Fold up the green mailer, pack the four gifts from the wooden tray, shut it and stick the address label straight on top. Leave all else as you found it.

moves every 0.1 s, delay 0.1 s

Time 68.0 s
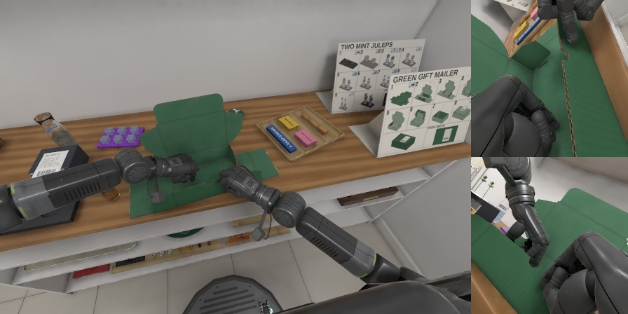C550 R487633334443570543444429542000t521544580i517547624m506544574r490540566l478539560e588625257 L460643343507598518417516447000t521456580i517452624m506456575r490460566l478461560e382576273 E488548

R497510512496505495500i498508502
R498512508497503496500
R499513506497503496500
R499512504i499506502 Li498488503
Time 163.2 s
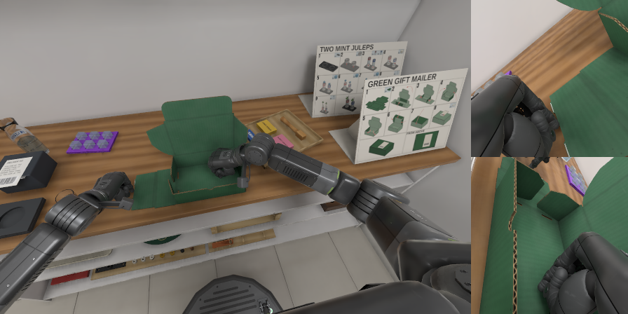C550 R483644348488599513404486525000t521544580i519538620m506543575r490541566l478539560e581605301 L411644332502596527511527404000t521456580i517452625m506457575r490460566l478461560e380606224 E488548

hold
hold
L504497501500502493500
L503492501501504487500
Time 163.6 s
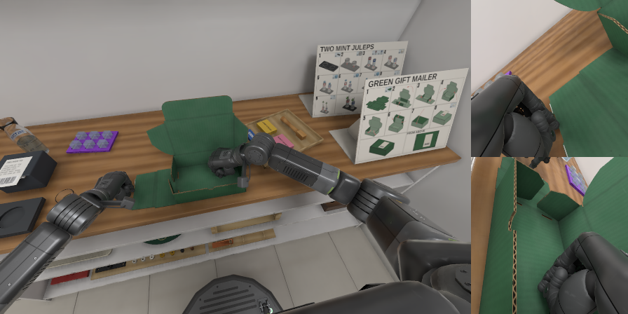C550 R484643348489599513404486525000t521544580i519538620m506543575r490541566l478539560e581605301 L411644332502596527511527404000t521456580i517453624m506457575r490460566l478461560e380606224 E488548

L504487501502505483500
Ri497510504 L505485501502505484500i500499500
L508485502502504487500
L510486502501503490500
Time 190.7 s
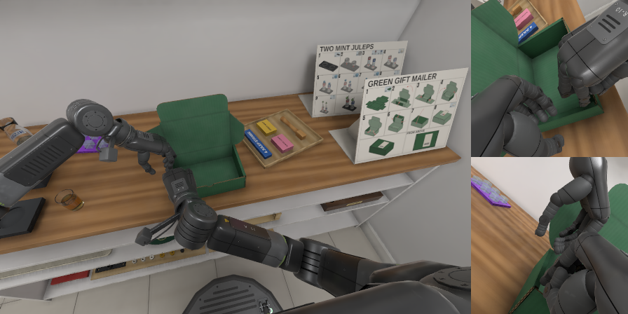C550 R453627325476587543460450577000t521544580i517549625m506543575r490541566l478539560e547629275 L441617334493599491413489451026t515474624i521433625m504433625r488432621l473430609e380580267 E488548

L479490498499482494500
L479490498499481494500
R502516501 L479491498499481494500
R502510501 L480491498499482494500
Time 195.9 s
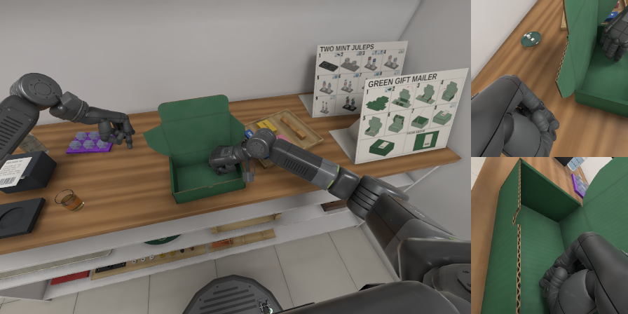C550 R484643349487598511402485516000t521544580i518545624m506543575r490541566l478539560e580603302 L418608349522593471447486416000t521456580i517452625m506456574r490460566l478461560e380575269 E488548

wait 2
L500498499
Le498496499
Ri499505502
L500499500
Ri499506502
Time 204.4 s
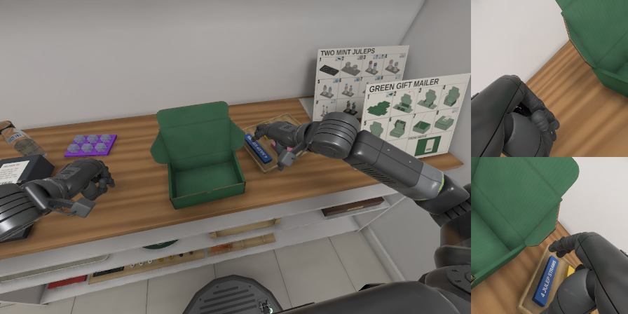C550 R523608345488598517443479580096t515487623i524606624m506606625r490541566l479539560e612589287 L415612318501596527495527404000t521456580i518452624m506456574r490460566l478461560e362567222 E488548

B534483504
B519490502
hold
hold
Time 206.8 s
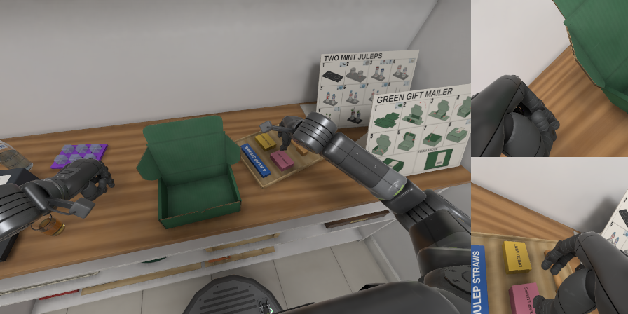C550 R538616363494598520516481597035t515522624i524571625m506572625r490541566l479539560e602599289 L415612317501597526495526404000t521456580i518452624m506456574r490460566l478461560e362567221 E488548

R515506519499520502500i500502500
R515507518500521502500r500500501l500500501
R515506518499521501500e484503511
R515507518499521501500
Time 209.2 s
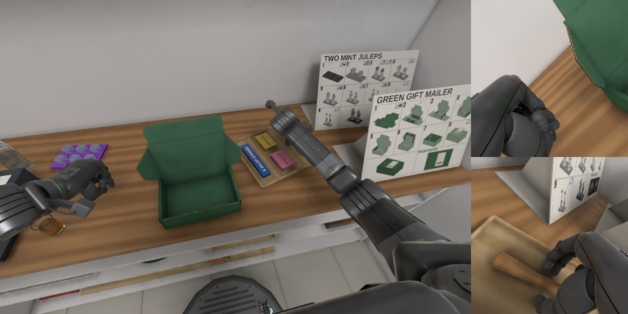C550 R558641387503598517588489546034t515522624i524571625m506571625r490540566l478539560e577606301 L415612317501597526495526404000t521456580i518452624m506456574r490460566l478461560e362567221 E488548

hold
Rt500503500i500499500m500498500
Rt500505500i500496500m500496500
Rm500496500
Rt500504500i500496500m500496500
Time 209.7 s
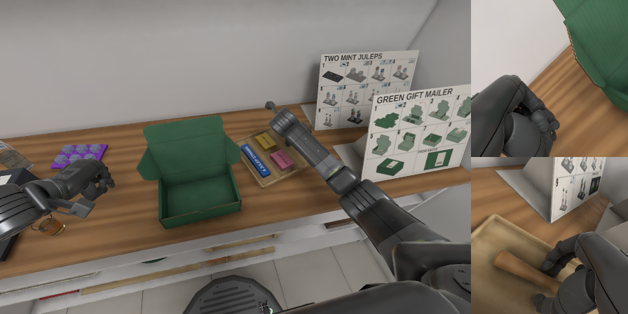C550 R558641387503598517588489546028t515525624i524569625m506569625r490540566l478539560e577606301 L415612317501597526495526404000t521456580i518452624m506456574r490460566l478461560e362567221 E488548

Rt500504500i500496500m500496500
Rm500496500
Rt500504500i500496500m500496500
Rt500504500i500496500m500496500
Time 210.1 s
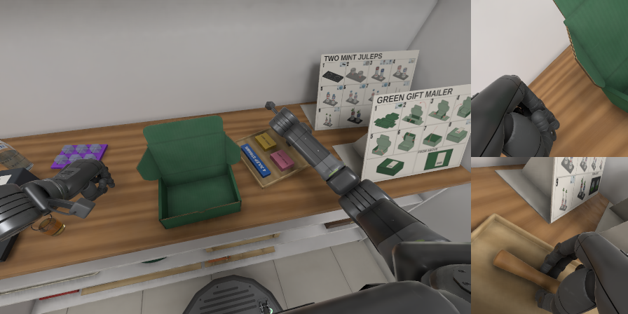C550 R558641387503598517588489546019t515529624i524564625m506564625r490540566l478539560e577606300 L415612317501597526495526404000t521456580i518452624m506456574r490460566l478461560e362567221 E488548

Rt500504500i500496500m500496500
Rt500499500i500496500m501500500
Rt500501500i500501500m500499500
Rt501506499i500499500m500497499r500500499l501500499
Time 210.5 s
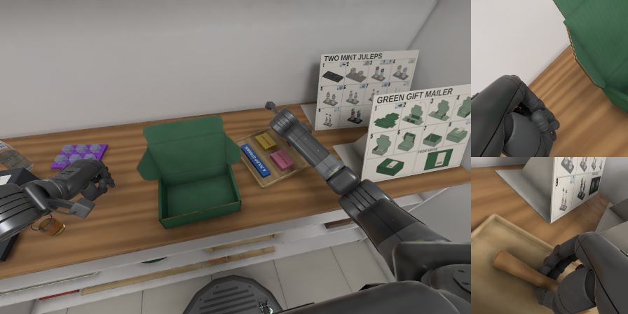C550 R558641387503598517588489546015t515531625i524561625m506562626r490540566l478539560e577606300 L415612317501597526495526404000t521456580i518452624m506456574r490460566l478461560e362567221 E488548

Rt501511497i499497499m500495498r500500497l501501497
Rt501512496i499495498m500494497
Rr500500497l501500497
Ri499494498m499494498r500500497l501500498
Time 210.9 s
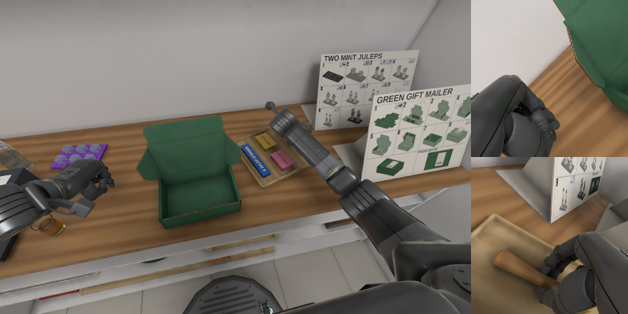C550 R558641387503598517588489546012t515533624i523561625m507561625r490540563l479540557e577606300 L415612317501597526495526404000t521456580i518452624m506456574r490460566l478461560e362567221 E488548

Rr500500497l500500498
Rr500500497l500500498
hold
Rt500511497r500501497l500501498
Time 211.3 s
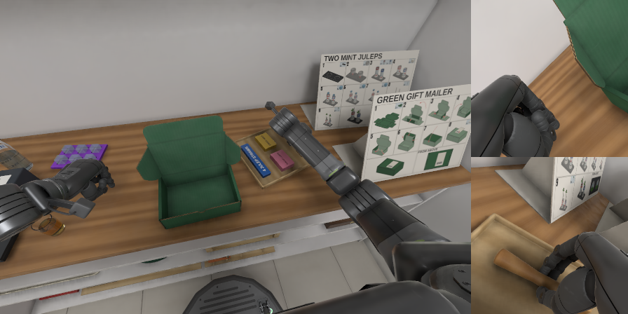C550 R558642387503598517588489546012t515533624i523561625m506561625r490540560l479539554e577606300 L415612317501597526495526404000t521456580i518452624m506456574r490460566l478461560e362567221 E488548

R501489500
R501470500
R500456498r500501498l500501499
R497454494501498500500
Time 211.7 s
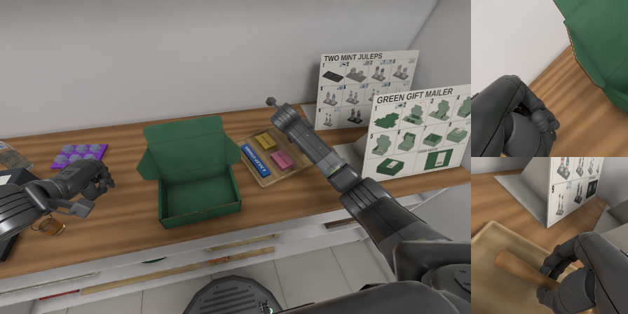C550 R558635387503598517588489546012t515533624i523560625m506561625r490541558l479541552e577605301 L415612317501597526495526404000t521456580i518452624m506456574r490460566l478461560e362567221 E488548

R493463487501494499500
R488473479502489499500r499502499l500501499e517498494
R484483471503484498500
R480490465503481498500
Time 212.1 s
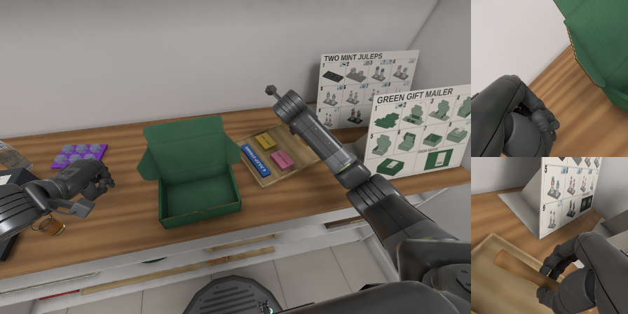C550 R554622381502598520583487554012t515533624i523560625m506561625r490543556l478542551e581603302 L415612317501597526495526404000t521456580i518452624m506456574r490460566l478461560e362566221 E488548

R478494462504480498500
R477496461504479499500
R478496461504479499500
R478496462503479498500
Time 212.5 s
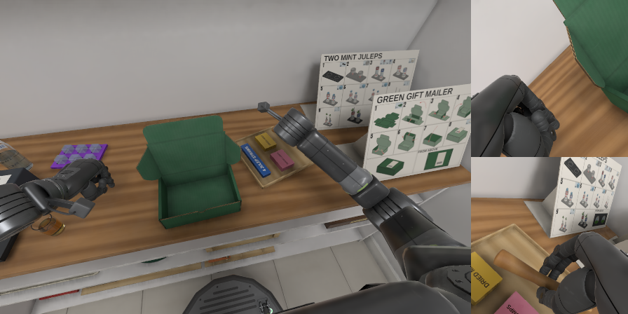C550 R546619367498597526565481574012t515533624i523560625m506561625r490543556l478542551e589605294 L415612317501597526495526404000t521456580i518452624m506456574r490460566l478461560e362567221 E488548

R477496462504479498500e520499483
R478496462504479498500
R478496462504479499500
R478496462503479499500
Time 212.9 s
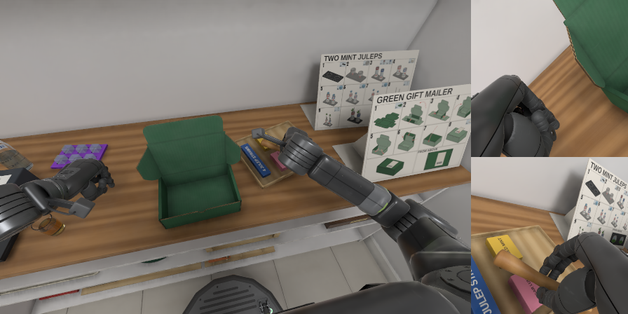C550 R535617351493595530538474589012t515533624i523560625m506561625r490543556l478542551e598606286 L415612317501597526495526404000t521456580i518452624m506456574r490460566l478461560e362567221 E488548

R477497464504479499500
R476498468504480498500
R472501473504481498500
R466503479503482498500e495504501
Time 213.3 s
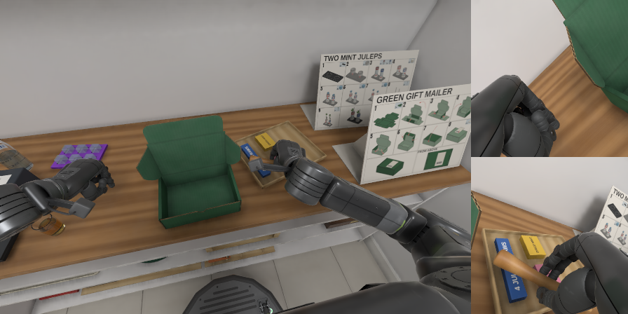C550 R527617339487594533515469594012t515533624i523560625m506561625r490543556l478542551e602605282 L415612317501596526495526404000t521456580i518452624m506456574r490460566l478461560e362567221 E488548

R459504483503483499500e484509507
R454501483503485499500e474515511
R451498479502487500500e464520512
R449494476502489500500e455520513
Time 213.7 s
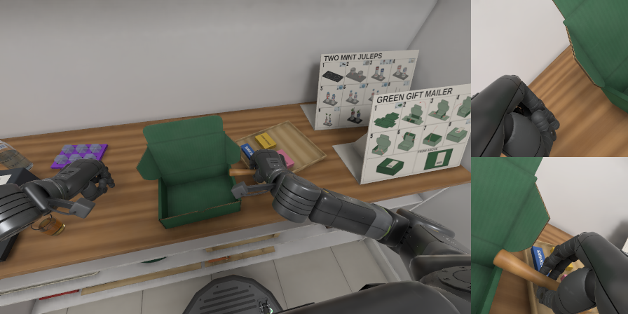C550 R508617330481592533492465593012t515533624i523560625m506561625r490543556l478542551e593611285 L415612317501597526495526404000t521456580i518452624m506456574r490460566l478461560e362567221 E488548

R449493476501491499500e451519514
R448493479501491499500e447516513
R447496488501492500500e448512513
R447501499501493500500e452507512
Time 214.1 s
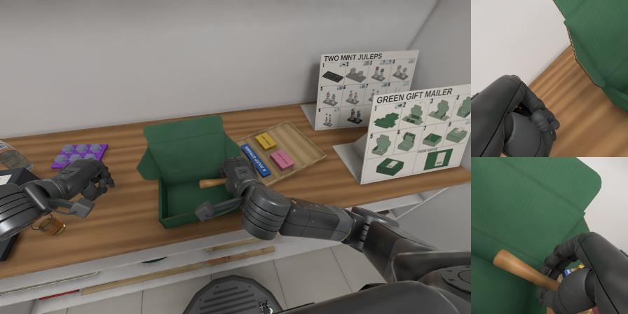C550 R490615323479592533481463591012t515533624i523560625m506561625r490543556l478542551e578616289 L415612317501596526495526404000t521456580i518452624m506456574r490460566l478461560e362567221 E488548

R450506514501495500500e458501512
R455509528e466497512
R467509530e476496510
R484505519
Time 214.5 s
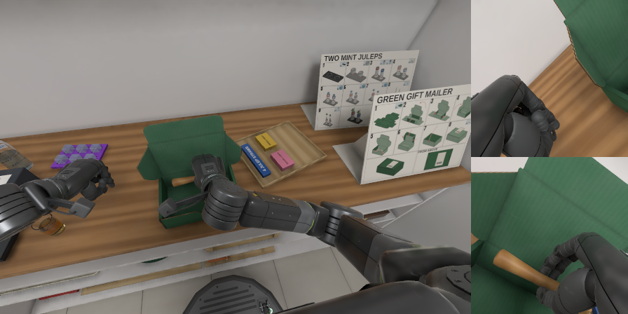C550 R471618329478592532476463590012t515533624i523560625m506561625r490543556l478542551e561617294 L415612317501596526495526404000t521456580i518452624m506456574r490460566l478461560e362567221 E488548

hold
hold
hold
hold
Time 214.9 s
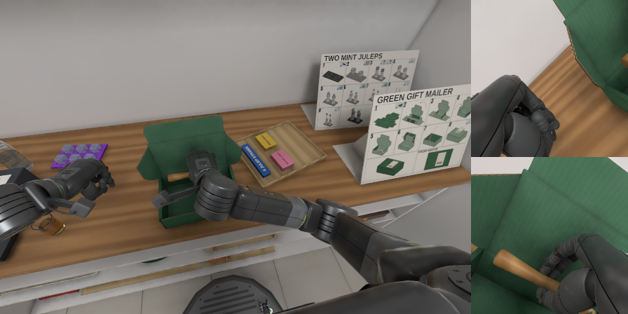C550 R468619332477592532476463590012t515533624i523560625m506561625r490543556l478542551e558617295 L415612317501597526495526404000t521456580i518452624m506456574r490460566l478461560e362567221 E488548

hold
R501513500t499511497i500495499
R502526500
R503535500
R503534500e511506489
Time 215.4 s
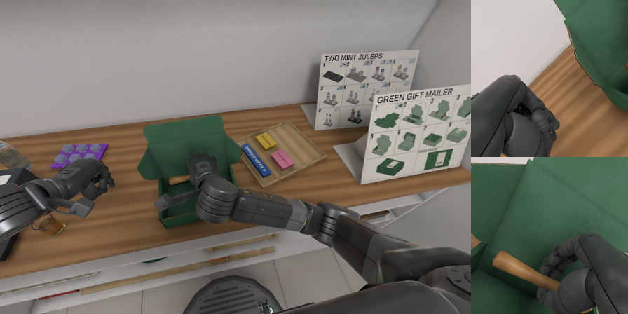C550 R468623332477592532476463590012t514533624i524560625m506561625r490543556l478542551e560618293 L415612317501597526495526404000t521456580i518452624m506456574r490460566l478461560e362567221 E488548

R502532500e509505491
R501529500e507504492
R501525500
R501518500t501509498i499497499m500495498
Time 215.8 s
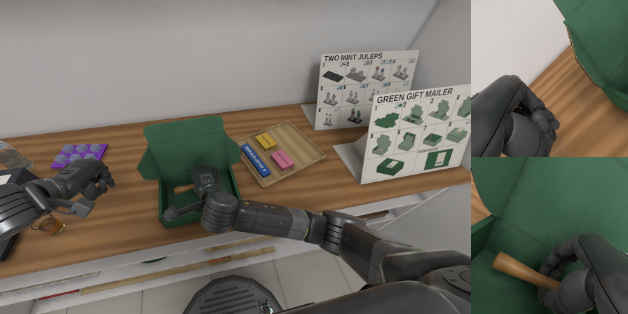C550 R469636332477592532476463590012t514533624i524560625m506561625r490543556l478542551e563620289 L415612317501597526495526404000t521456580i518452624m506456574r490460566l478461560e362567221 E488548

R501510500t500503499i500499499m500498499
Rt500499500i500501500m500501500
Ri500501500m500501500
Rt500497500i500502500m500502500
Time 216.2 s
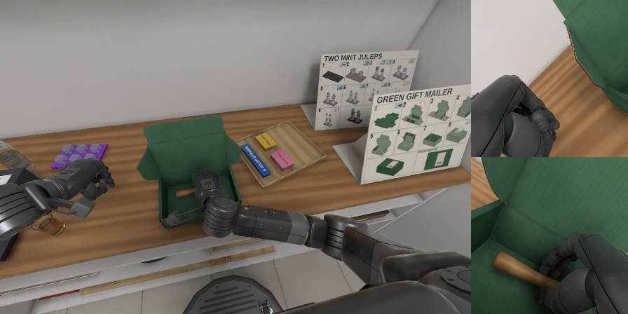C550 R469641332477592533476462590014t514532624i524561625m506562626r490543556l478542551e564621287 L415612317501596526495526404000t521456580i518452624m506456574r490460566l478461560e362567221 E488548

Rt500496500i500502500m500502500
Rt500492500i500506500m500505499r500499501l500499501
Rt500491500r500499502l501498504
R501500500t501490501m500503500r500498506l500499503
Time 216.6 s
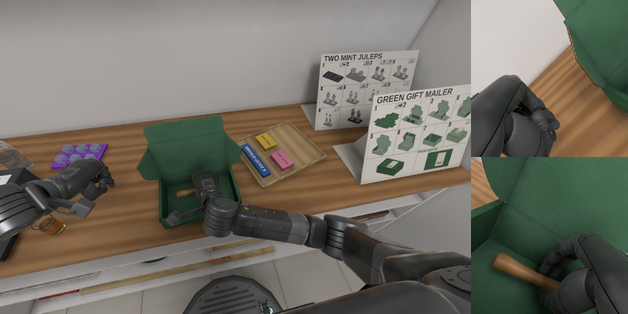C550 R469641332477592532476462590018t514532623i524564625m506565626r490543556l478542551e564621287 L415612317501597526495526404000t521456580i518452624m506456574r490460566l478461560e362567221 E488548

Rt501490501r500499504l501498505
Rt501491502r500497504l500500503
Rt501491502r500498504l500500503
Rt500491502l500500502
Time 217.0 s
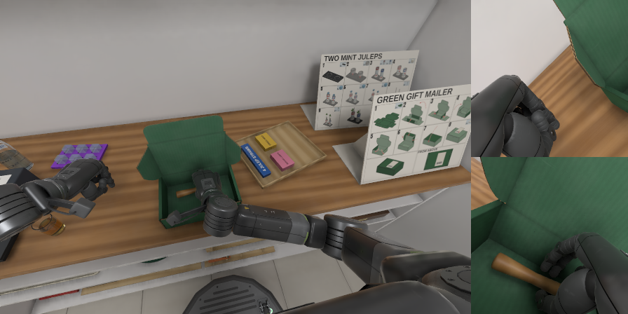C550 R469641332477592533477462590026t515527623i524568625m506568625r490540561l478540556e564621287 L415612317501596526495526404000t521456580i518452624m506456574r490460566l478461560e362567221 E488548

Rt500491502
Rt500490502r500501501l501500501
Rr500501501l501500501
R501492499r500501501
R501474499t500489502l500499501
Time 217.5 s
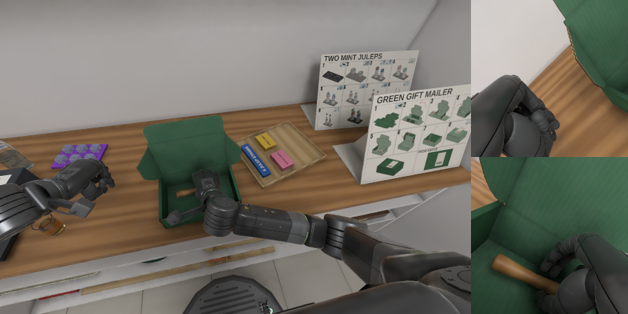C550 R469641332477592533476462590027t515527624i524568625m506569625r490540565l479540559e564621287 L415612317501596526495526404000t521456580i518452624m506456574r490460566l478461560e362567221 E488548

R502459500t500493501r500500501e494492514
R505454500501498499500t500505499
R514460499501495498500t500508499
R525469498502492497500
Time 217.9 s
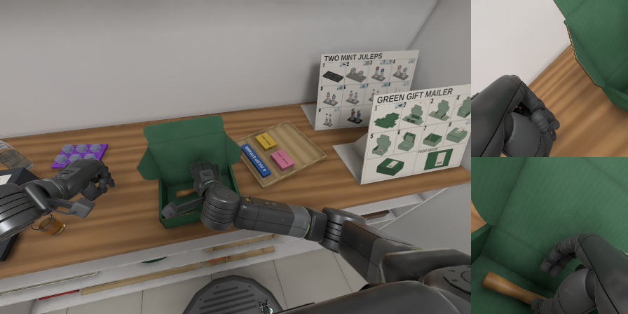C550 R470628332477592533476462589035t515518625i524568625m506568625r490540566l478539560e563619291 L415612317501596526495526404000t521456580i518452624m506456574r490460566l478461560e362567221 E488548

R536479497503488496500
R545487496504484495500e561475503
R551492496504482494500e573467497
R554493495504481494500e578458490
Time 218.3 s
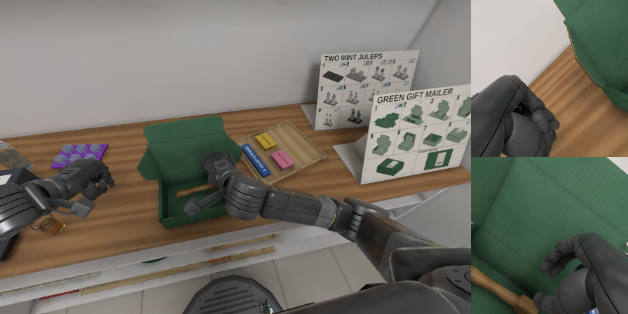C550 R482619331477592533461461583028t515525625i524568625m506568625r490540566l478539560e578612294 L415612317501596526495526404000t521456580i518452624m506456574r490460566l478461560e362567221 E488548

R554494495504481494500e576451483
R553495495504481494500e572443477
R552495498504481493500
R548496501504481493500
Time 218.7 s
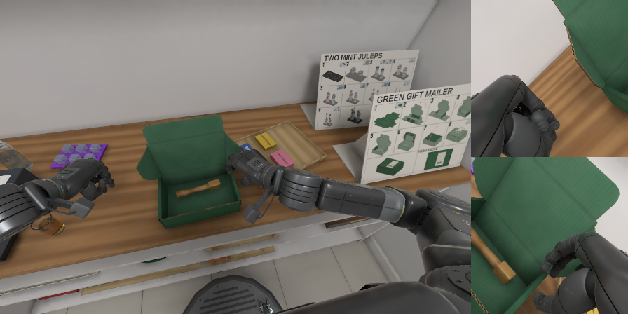C550 R502617329477592532438460568028t515525625i524568625m506568625r490540566l478539560e607594288 L415612317501597526495526404000t521456580i518452624m506456574r490460566l478461560e362566221 E488548

R541498507504481494500t500495500i500506500m500505500
R534501514504481494500t500490500i500511500m500511500
R525501522504482494500t500485500i500515500m500515500
R517503529504482494500t500483500i500516500m500517500
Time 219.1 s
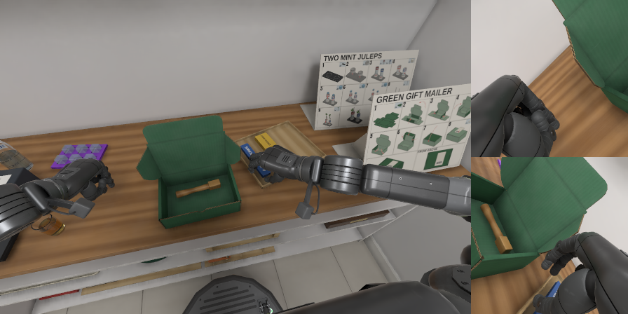C550 R518616331477592532419464547039t515520625i524574625m506574626r490540566l478539560e623572279 L415612317501596526495526404000t521456580i518452624m506456574r490460566l478461560e361566221 E488548

R511504532503483494500
R507505535503483494500i500506500
R505505536504483494500
R504506538504481494500
